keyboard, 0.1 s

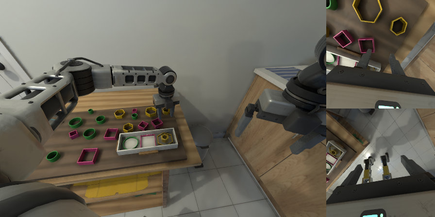R 253 251 174, 0 100 0, 92 0 -40, 110. L 13 417 428, 0 100 -1, 95 1 32, 51. Base. Camera 1291, 0 66 75, 100 0 0

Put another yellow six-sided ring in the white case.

L> d1 f1 w20 q2
